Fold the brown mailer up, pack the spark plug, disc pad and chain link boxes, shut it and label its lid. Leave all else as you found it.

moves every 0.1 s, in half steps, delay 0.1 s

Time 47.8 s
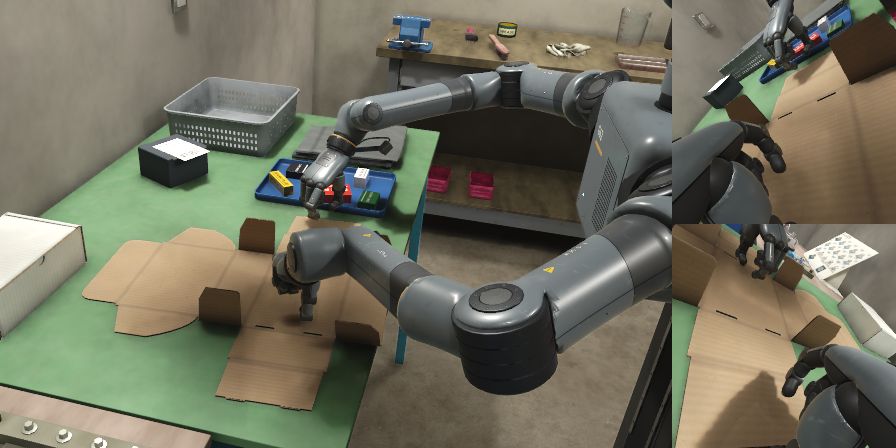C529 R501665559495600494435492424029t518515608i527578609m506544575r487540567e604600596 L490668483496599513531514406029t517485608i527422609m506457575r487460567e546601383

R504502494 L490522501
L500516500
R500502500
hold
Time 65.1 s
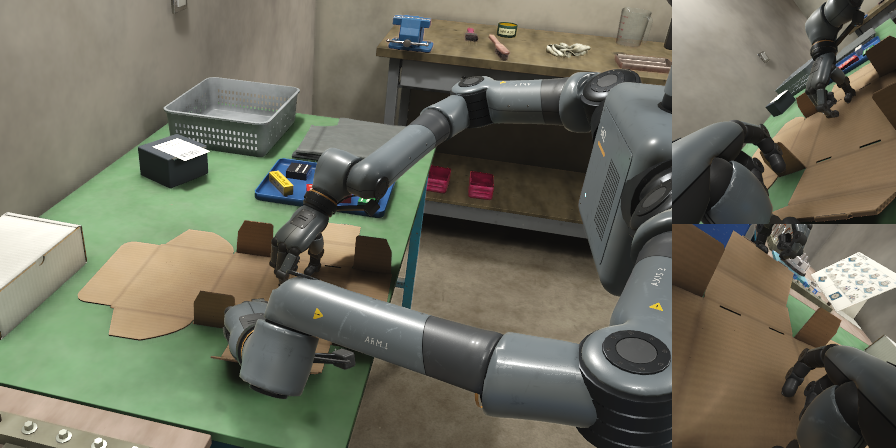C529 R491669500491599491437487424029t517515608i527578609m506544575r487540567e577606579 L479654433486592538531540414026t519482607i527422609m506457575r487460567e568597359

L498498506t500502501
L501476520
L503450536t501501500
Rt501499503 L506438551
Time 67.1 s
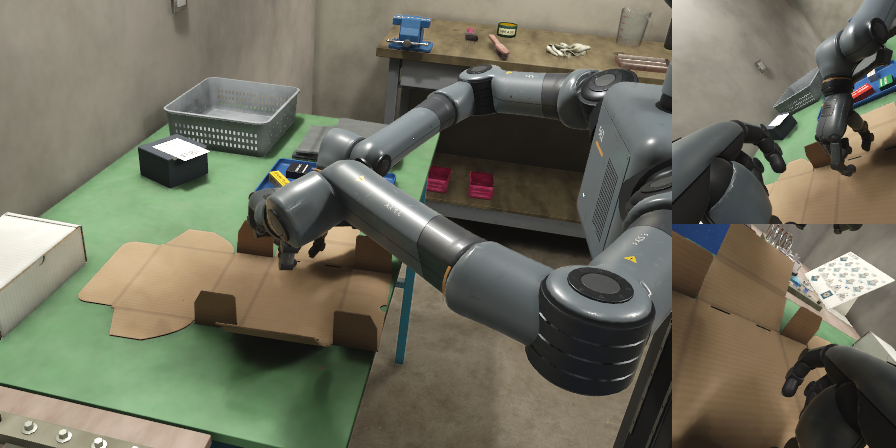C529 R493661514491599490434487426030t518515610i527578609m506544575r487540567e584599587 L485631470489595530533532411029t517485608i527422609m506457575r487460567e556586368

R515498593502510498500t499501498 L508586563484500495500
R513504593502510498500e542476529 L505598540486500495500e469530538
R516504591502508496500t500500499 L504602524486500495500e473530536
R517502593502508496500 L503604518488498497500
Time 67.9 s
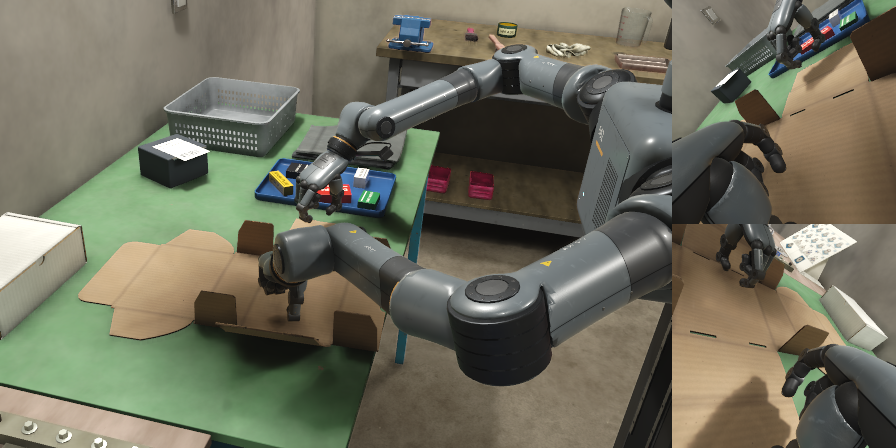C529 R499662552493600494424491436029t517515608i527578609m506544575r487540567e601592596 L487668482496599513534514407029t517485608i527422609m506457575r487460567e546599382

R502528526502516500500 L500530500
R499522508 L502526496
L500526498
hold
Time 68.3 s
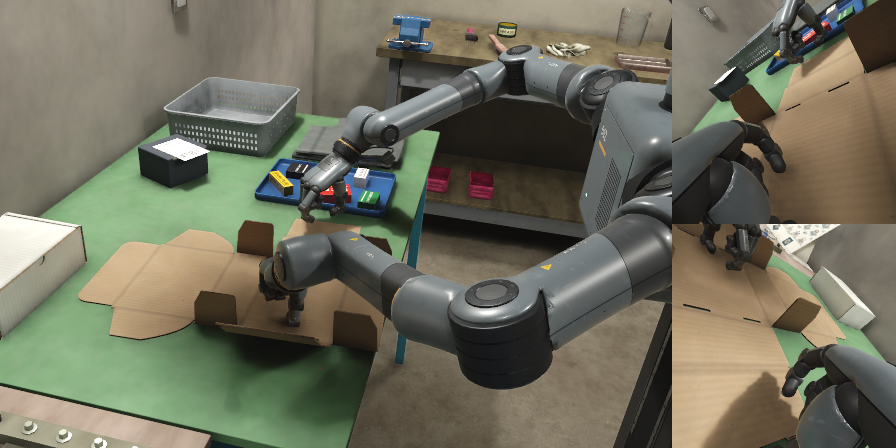C529 R500667557493600496419492442029t517515608i527578609m506544575r487540567e603593597 L487670482494599513534514407028t517484607i527422609m506457575r487460567e546601383

hold
Lt499502501
R496502502
R494506504
R491512507
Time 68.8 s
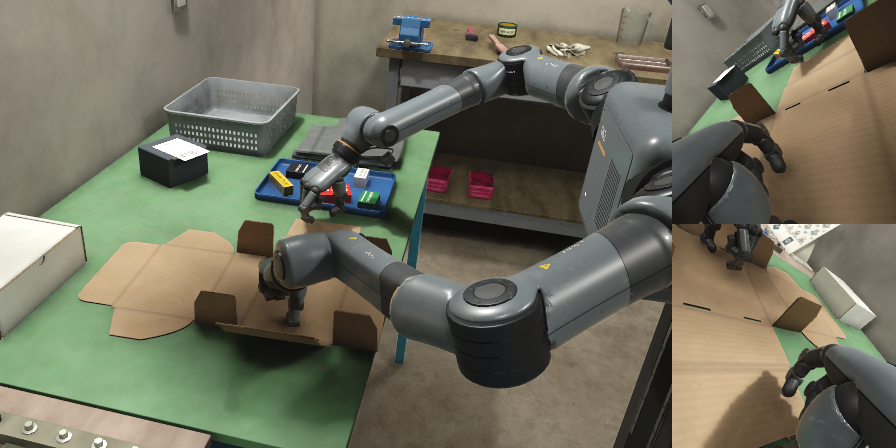C529 R500667558493600496419492442029t517515608i527578609m506544575r487540567e603593597 L487670482495599512534513407028t517484607i527422609m506457575r487460567e545601383

R493516508 Lt499502501
R496518504500498498500 Lt499503501
R496516500500490498500
R496512494500478500500
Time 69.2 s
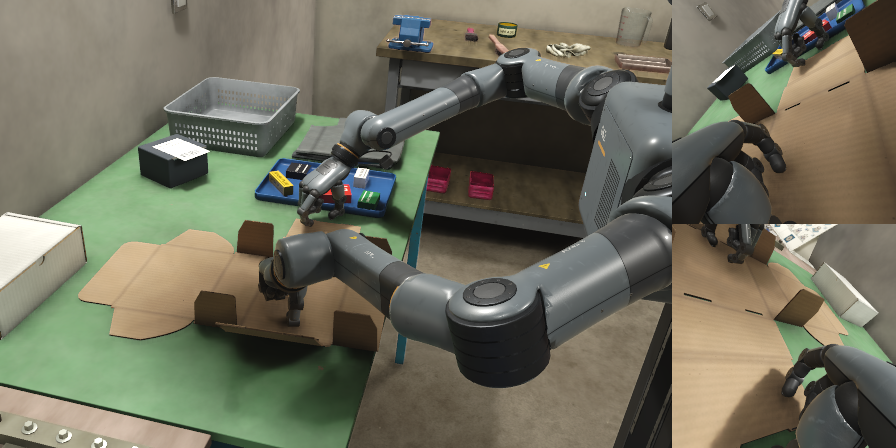C529 R500670559494600496420492440029t517515608i527578609m506544575r487540567e602595597 L487670482495599512534513407029t517485608i527422609m506457575r487460567e545601383

R499506488500470500500 Lt500502501
R499504484500468498500 L500526496
R495504484498474498500e479506490
R495504486e488500495
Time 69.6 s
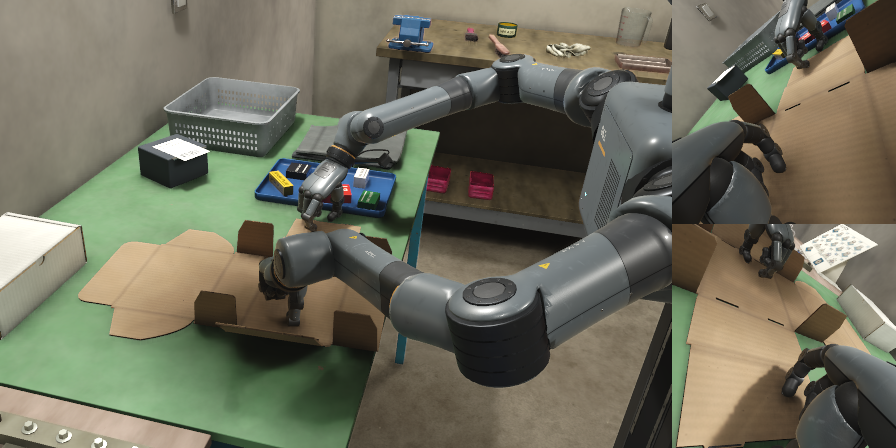C529 R500670556495600494434492425029t517515608i527578609m506544575r487540567e600597595 L487670482495599512534513407029t517485608i527422609m506457575r487460567e545601383

R495504488500498500500
R495504490 L500526494
R495504490
R495504492
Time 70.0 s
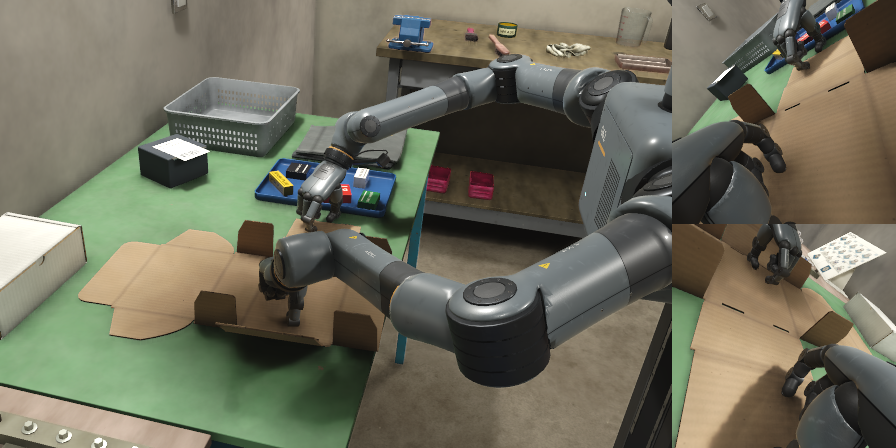C529 R500670554495600494436492423030t517514608i527578609m506544575r487540567e598597595 L487670482495599512534513407029t517485608i527422609m506457575r487460567e545601383

Rt501501500
hold
R494504494t502502500
R495502492 Lt501502501
R497496490498500500500
R497490488494500504500
R497486490489500507500t503503499
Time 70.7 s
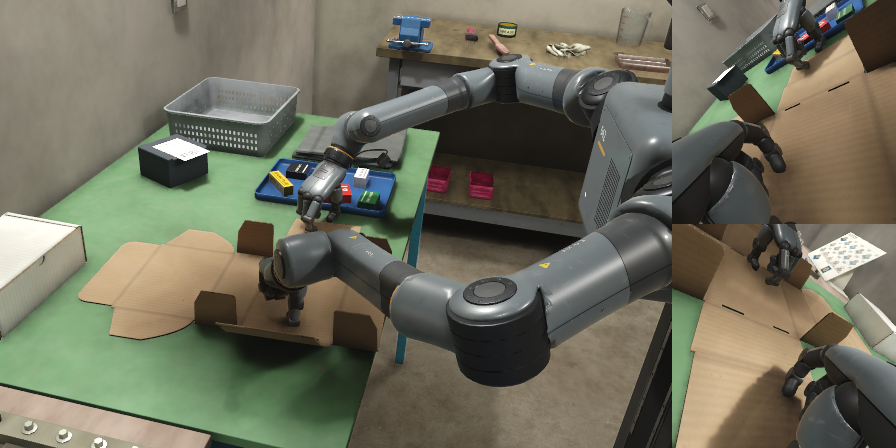C529 R500669554495600494437492423031t516514609i527578609m506544575r487540567e598597595 L487670482495599512534513407029t517485608i527422609m506457575r487460567e545601383

R499480490485500511500t504504498
R499476490481502515500 Lt500502502
R497470488477502516500t504504497
R497466486477500518500t505504497
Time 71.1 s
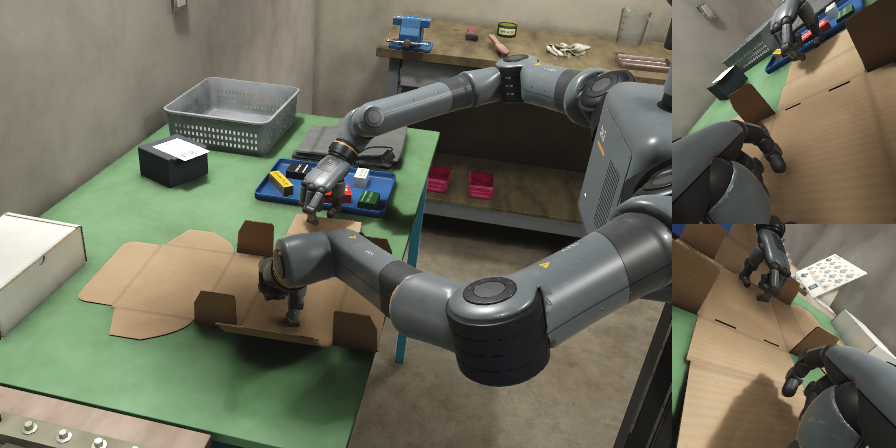C529 R500665553486598484438479424031t516513609i527578609m506544575r487540567e603597597 L487670482495599512534513407029t517485608i527422609m506457575r487460567e545601383

R495462482481500517500
R494456477485502511500t504503498
R492448473489502507500
R490444465t502500499e502470504 L500526498
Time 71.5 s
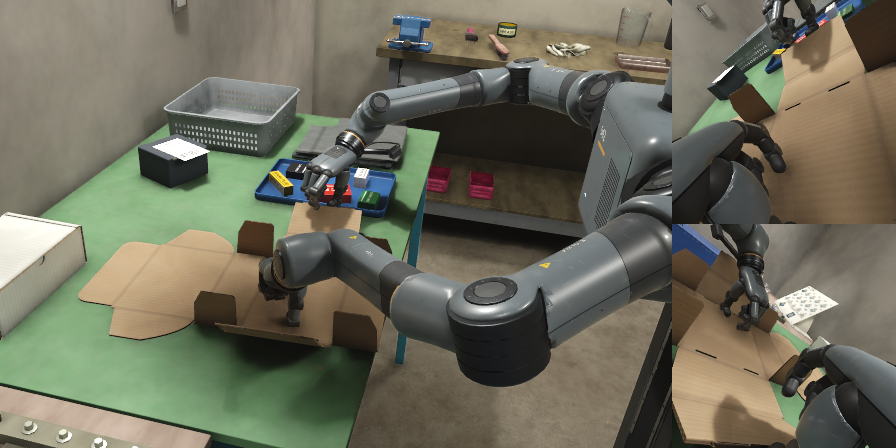C529 R500656551475592471441462428027t519517607i527578609m506544575r487540567e608598598 L487670482495599512534513407029t517485608i527422609m506457575r487460567e545601383

R487440455t501499500
R486438445t500498500
R485442435t500498500
R481448424t499498500
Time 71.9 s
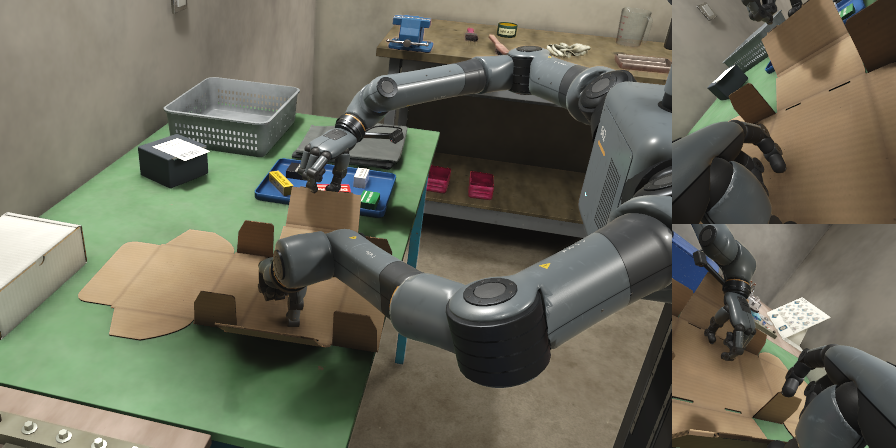C529 R498640540474591469442460429027t519517607i527578609m506544575r487540567e605591598 L487670482495599512534513407029t517485608i527422609m506457575r487460567e545601383

R478456414t499498500
R478468408t499498500e457482485
R478484408498500500500t499498500e455488483
R480498416e455494481
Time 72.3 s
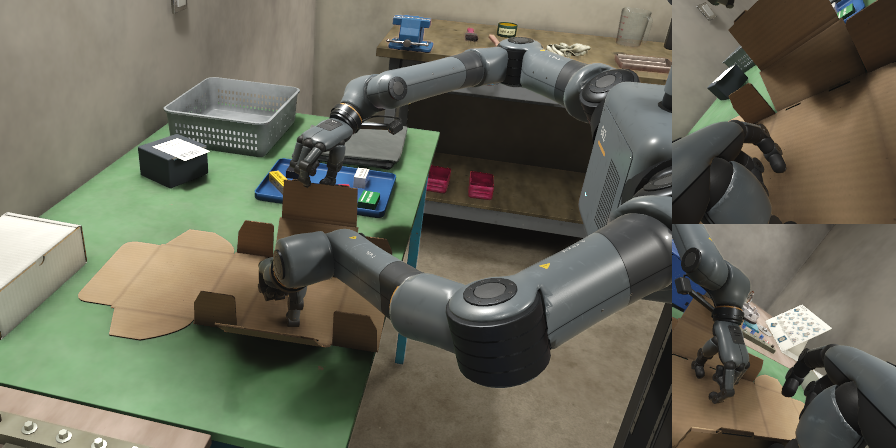C529 R495632523474592469442460429028t518516607i527578609m506544575r487540567e599588596 L487670482495599512534513407029t517485608i527422609m506457575r487460567e545601383

R484504437
R488506465
R496500504t500499500 Lt500503502
R503488546
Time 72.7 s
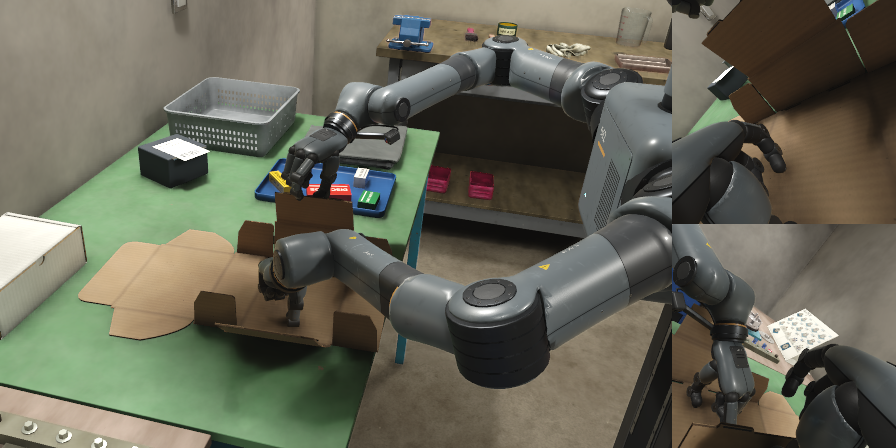C529 R493631509474591469442459430029t517515608i527578609m506544575r487540567e591587592 L487670482495599512534513407029t517485608i527422609m506457575r487460567e545601383

R506476561502500498500 L502506498
R505468546504500496500 L502474496
R499478514507504490500 L503438492e508466478
R497498480511514485500t500501500 L507418482504502502500t500499499e512454471
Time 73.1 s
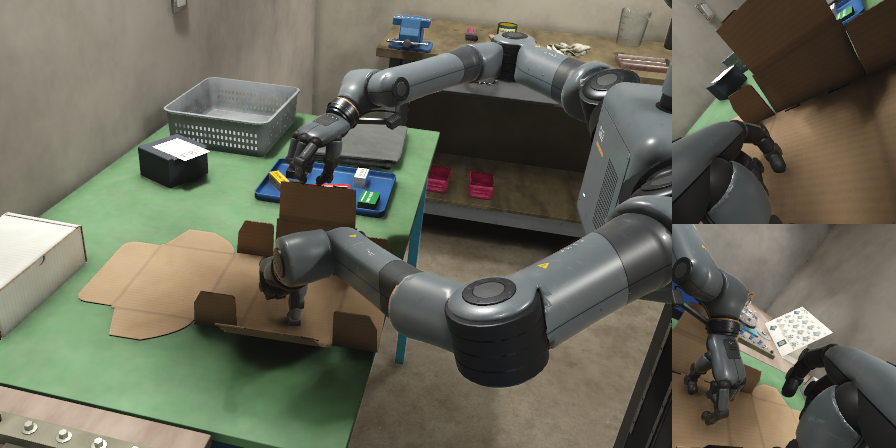C529 R494626520475592471440462429030t517514608i527578609m506544575r487540567e597584595 L487666482496599513534513407031t517487609i527422609m506457575r487460567e546598381

R497514460515520481500 L516422471504504500500e519454465
R495518456515522481500 L523432462504508500500t500498498
R493520457515522483500 L527440454502510500500t500499499
R495522460515524483500e454492471 L529442452504510500500
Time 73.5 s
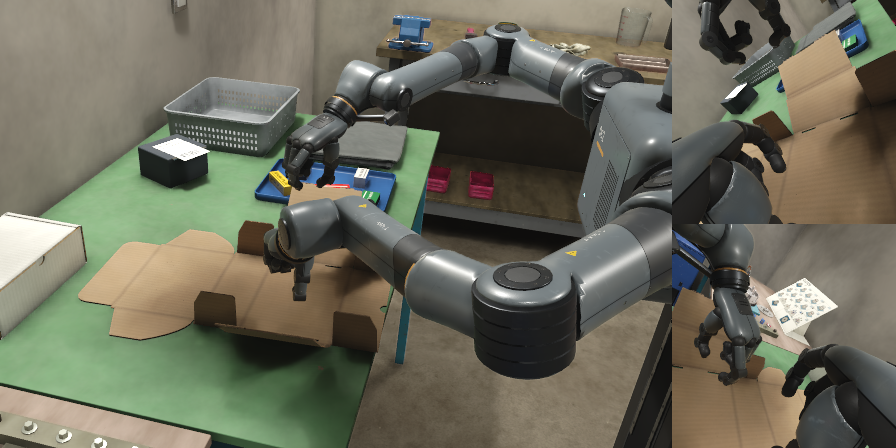C529 R494628514484597482428476435029t517515608i527578609m506544575r487540567e590581592 L490651476495599515531516406030t517486608i527422609m506457575r487460567e550591375

R495520462513524481500e454492469 L533442452504512500500
R495518462513522481500e452498465 L534442450504512500500
R495520462515522483500e449504458 L532442450504512500500
R495520460515522483500e449502454 L532442450504512500500
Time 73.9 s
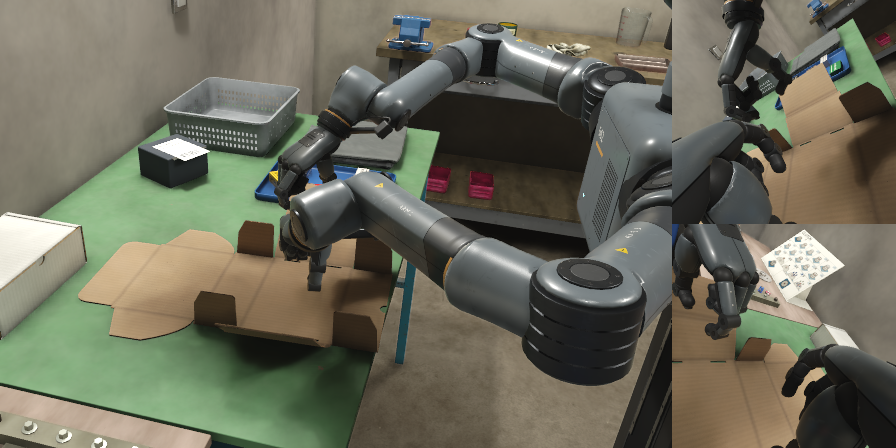C529 R493634504498600496414497448029t517515608i527578609m506544575r487540567e577580582 L498637464495598519522519405029t517485608i527422609m506457575r487460567e562581363

R496516468511518487500 L525456462502510498500
L511480483
R500500500502502498500
R500500504
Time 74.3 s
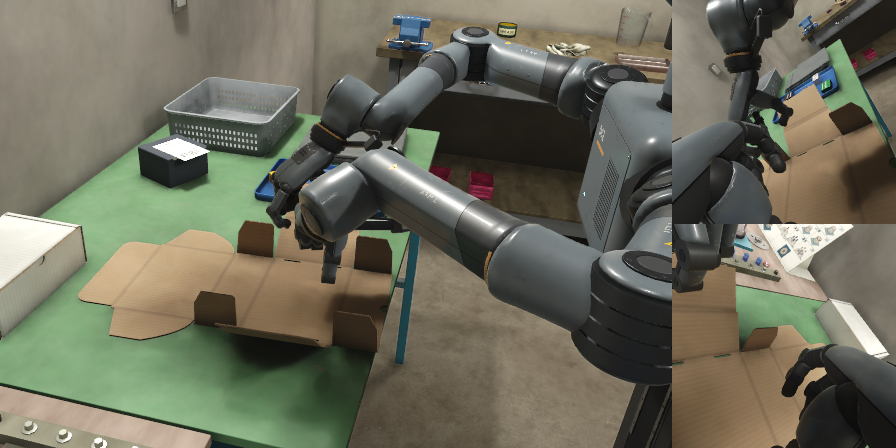C529 R492636499506600503410507458029t517515608i527578609m506544575r487540567e572580577 L502629457496598521517521404029t517485608i527422609m506457575r487460567e566577360

L500500502500500500500
R500500498
hold
hold
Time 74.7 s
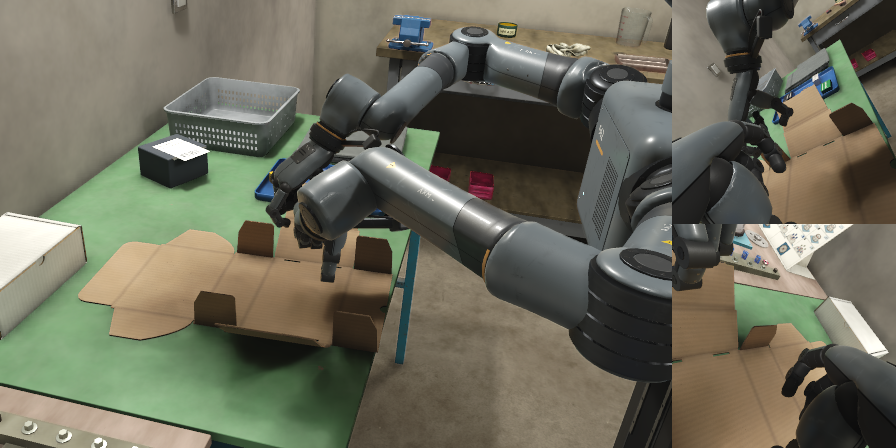C529 R492636499506600503410507458029t517515608i527578609m506544575r487540567e572580577 L502629458496598521517521404029t517485608i527422609m506457575r487460567e566578360

hold
L504500500
R502500500
R502500498 L502498498
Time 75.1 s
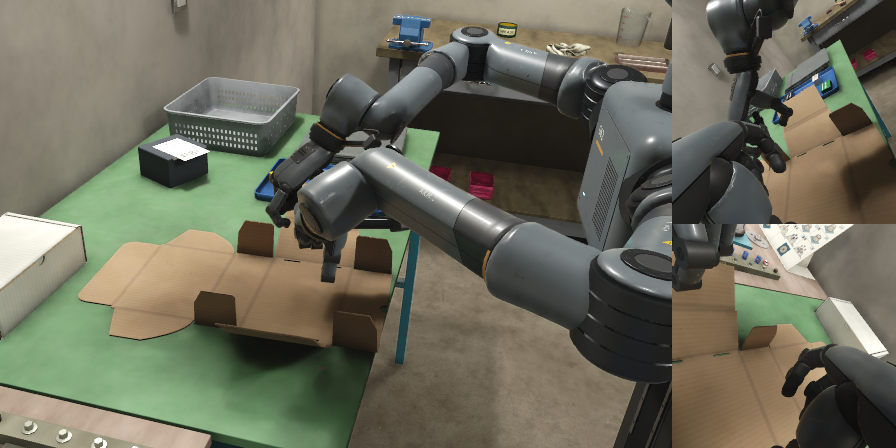C529 R492636500506600503410507458029t517515608i527578609m506544575r487540567e572580577 L502629458496598521517521404029t517485608i527422609m506457575r487460567e566577360

hold
hold
hold
Lt500501503i500498505m500500504
Lt499507511i501489513m500497519r500501511
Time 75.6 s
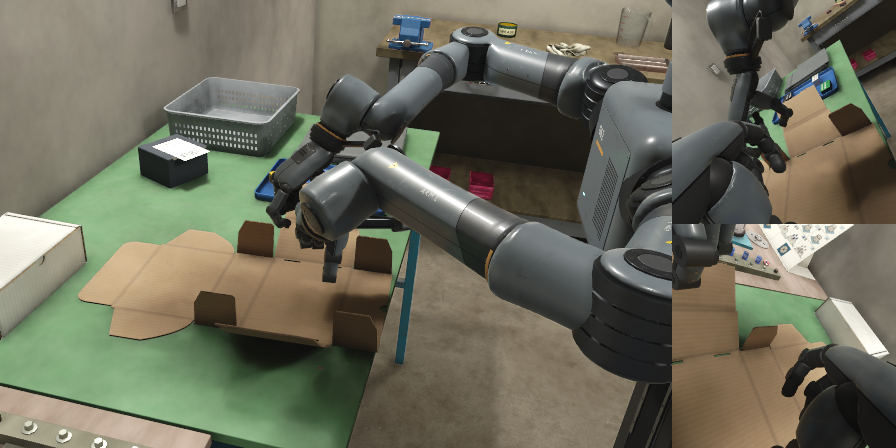C529 R492636499506600503410507458029t517515608i527578609m506544575r487540567e572580577 L502629458496598521517521404029t517485608i527422609m506457575r487460567e567577360

Lt499517515i502479515m500477540r500492535
Lt500524511i502477509m500452545r497458553
Lt500520504i501487503m500441530r496441543
Lm500456510r496446519
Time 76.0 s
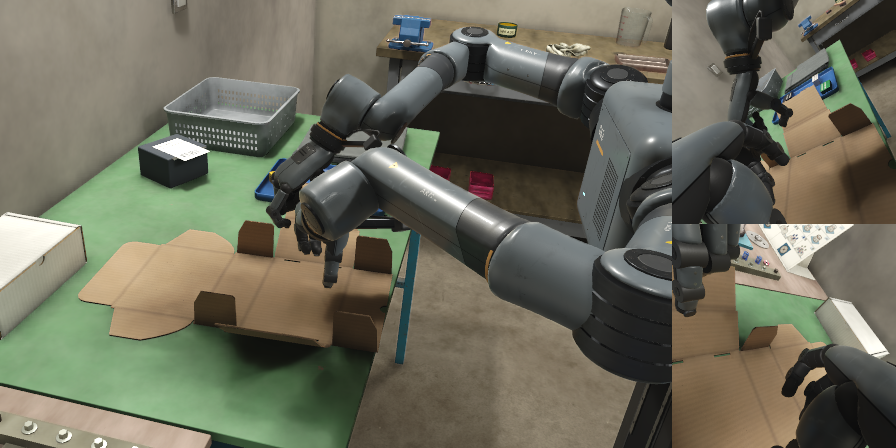C529 R492636499506600503410507458029t517515608i527578609m506544575r487540567e572580577 L502629458496598521517521404077t516506623i529398624m506426622r486440614e567577360

Lt500504499i500498500r497468501
Li500498499r499486498
Lr499493499
Rt500499503i500503504m500500503 Li500497499
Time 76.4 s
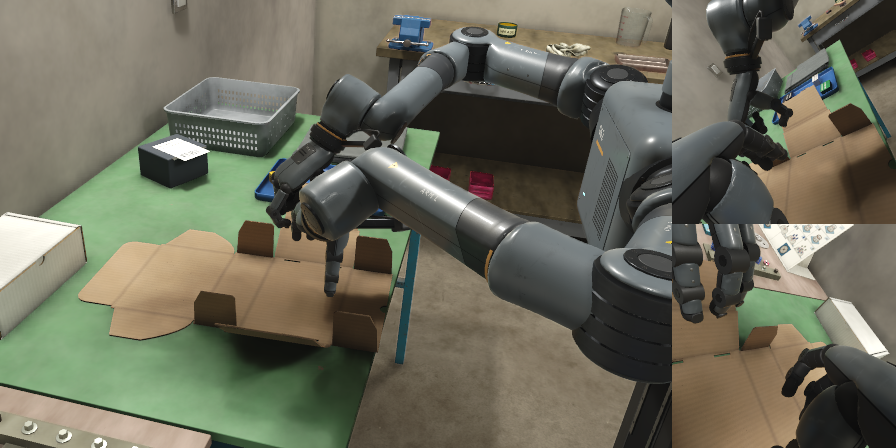C529 R492636499506600503410507458029t517515608i527578609m506544575r487540567e572580577 L502629458496598521517521404096t516512622i529397625m506394625r482395622e567577360

Rt500493510i501511512m500501518r500499511
Rt499482514i502521514m500521539r500510537
Rt500476510i502522509m500554544r498538552
Rt500480504i501513503m500554530r495564541
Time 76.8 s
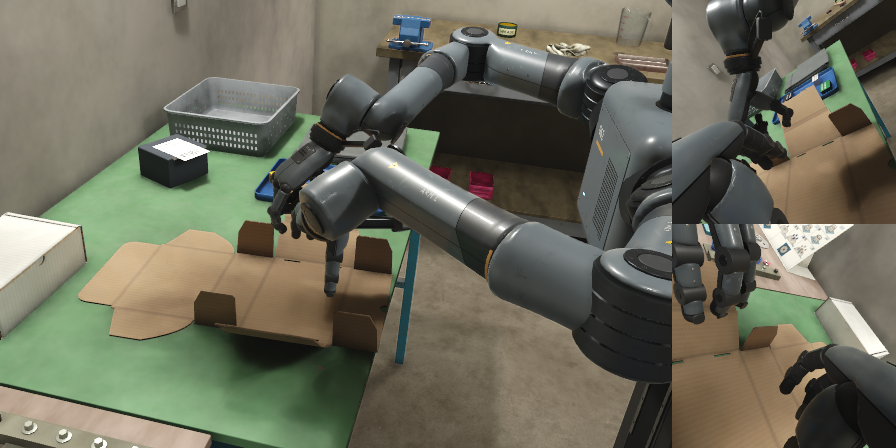C529 R492636499506600503410507458054t517503621i528595623m506552605r487542592e572580577 L502629458496598521517521404096t516513622i529394623m506393625r482393622e567577360

Rm500538510r495557518
Rt500495500i500502500m500518500r498528503
Ri500503500m500510500r499512498
hold
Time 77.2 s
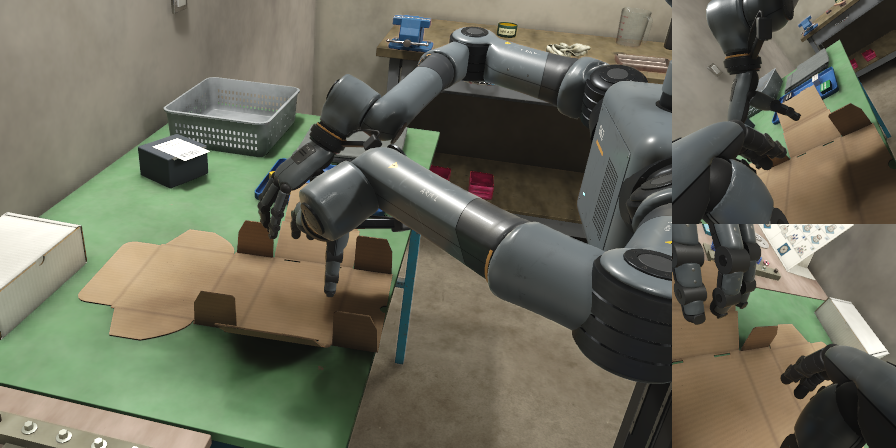C529 R492636499506600503410507458096t517488622i529605624m506602625r482602623e572580577 L502629458496598521517521404096t516513622i529394623m506393625r482393622e567577360

Rm500503500
hold
hold
R500500502500502498500t500503501i500499500 L502502500i500501500
R502500506501512490500t500507502i500495501m500495500r500495500 L508504499496506500500t500494502i499506502m500506500r501506500
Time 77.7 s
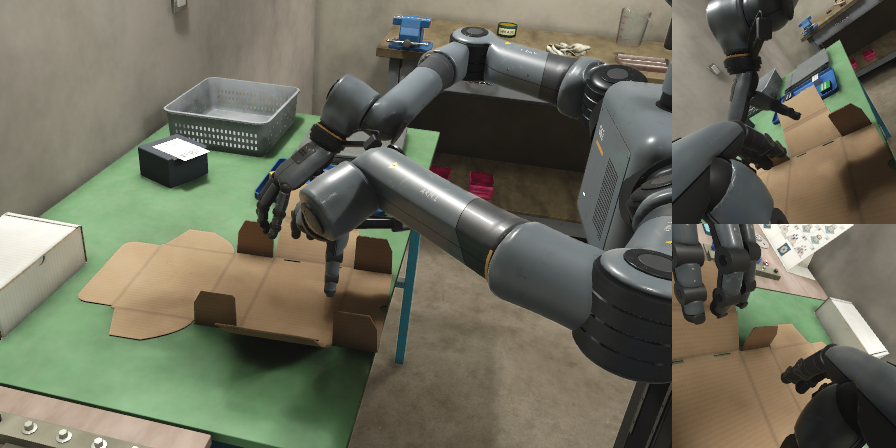C529 R492636499507600503410507458096t517487622i529604624m506607625r482607621e572580577 L502629458496598521517521404096t516513622i529394623m506393625r482393622e567577360

R501502510503524482500 L516506499492512499500t500489502i499511501m500511500r501511499
R501502512504528476500t500505501i500498499m500495500 L520506499492514499500t500489501i499515501m500512500r501510499
R503502514504528476500i500503499m500501500r500496500 L520508499492514499500t500488500m500512500r501510499
R503502512506528476500t500505501i500502499m500499500 L520508499492512501500t500490500i499510500m500512500r501512500
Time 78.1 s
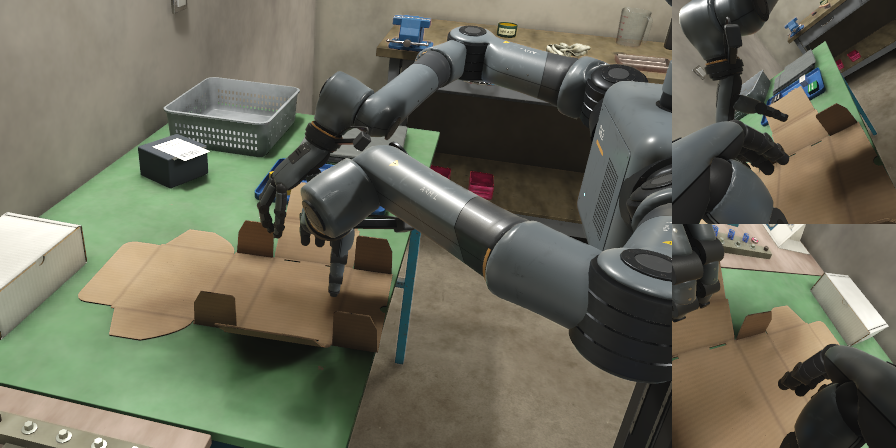C529 R493637502521598503406521474089t517494624i528597626m506602625r482602621e569579573 L506630457498599516509516402079t517501624i528408625m506405625r483404621e566578361

R501504512506528476500t500500499i500501499m500498500r500499500 L520506499492512501500t500489500i499511500m500512500r501513500
R501508508506528476500t500503501i500499500m500499500r500499500 L520508499492514499500t500487500i499511500m500512500r501513500
R500516500506528478500t500506501i500497500m500498500 L520508499492514499500t500489500i499510500m500512500r501512500
R496536478503520484500t500498500i500501500m500498500e475506460 L520508499492514499500t500490500i499510500m500511500r501511500
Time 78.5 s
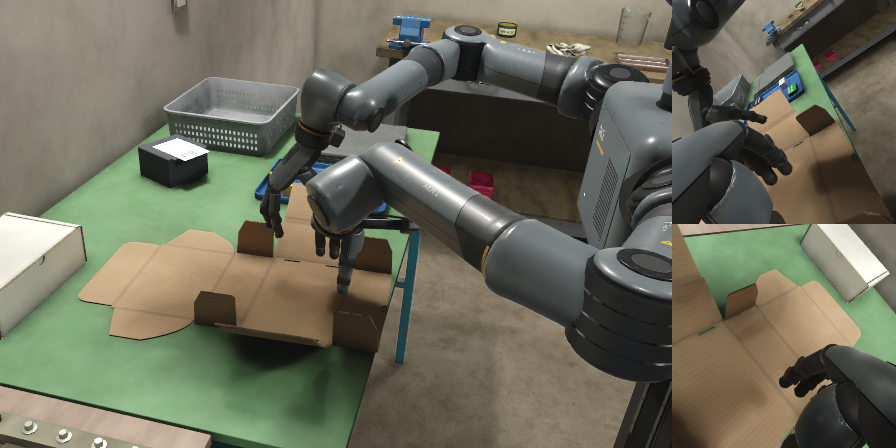C529 R494638504539592500408539496087t517497624i528598625m506601625r483599621e564579567 L510632457499600510499510400051t517488624i527420625m506420625r484420621e565578361

R491554455503510490500i500501500 L520508499492514499500t500492500i499506500m500505500r500505500
R488566439 L520510499492514501500t500500499r500504500
R489570435 L520514497492514503500t501491498i499507498m500504499
R490564445 L522524498494512506500t500498500i500501500m500502500
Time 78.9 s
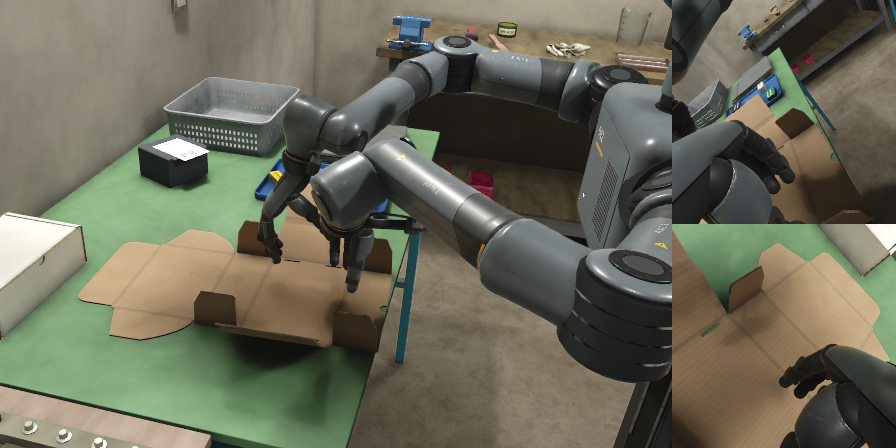C529 R493648495545589499411545503088t517495624i528599625m506599625r483599621e559582558 L514634457499600505490504401036t517480624i526428625m506427625r485427621e564579362

R493554461 L522532500495508508500t500495499i500504499m500502499
R497540480 L516538499497504512500t500501501i500498501m500499500
R500528494 L512538499501502512500
R502516500 L508526499501500508500
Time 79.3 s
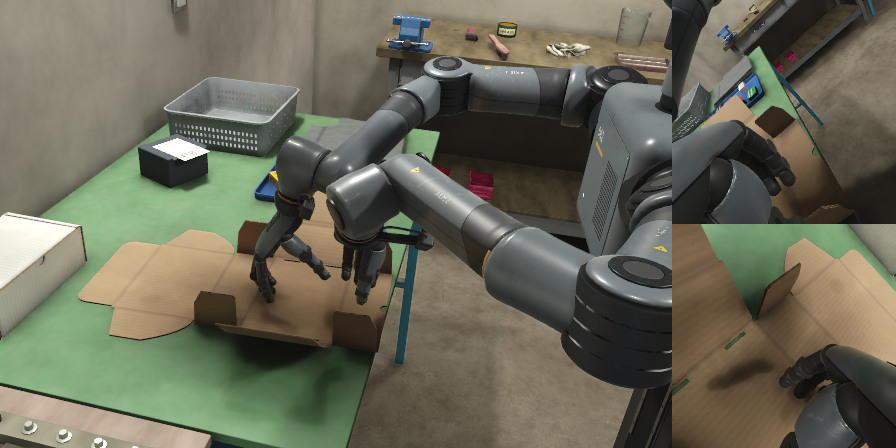C529 R491660486545590499411545503087t517495624i528598625m506599625r483599621e556590550 L518642456492600501483500402030t517476623i526431625m506429624r485429621e566580360

Ri500502499 Li500499500
L496502500
hold
Ri500503499
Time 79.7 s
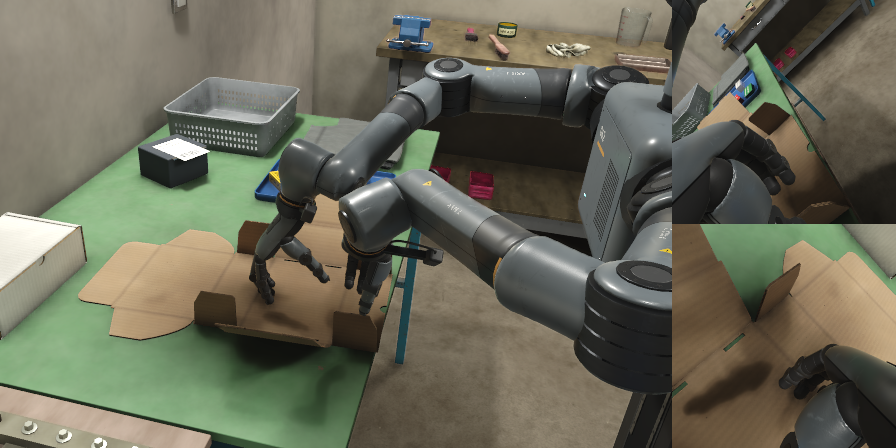C529 R491661486543590498410543503086t517495624i528597625m506598625r483599621e556590550 L519644456489599502483500401032t517477624i526429625m506429624r485429621e566580360

R504514500i500504499m500502500
hold
Ri500505499m500503500 L496500502
hold
Ri501506499m500504500
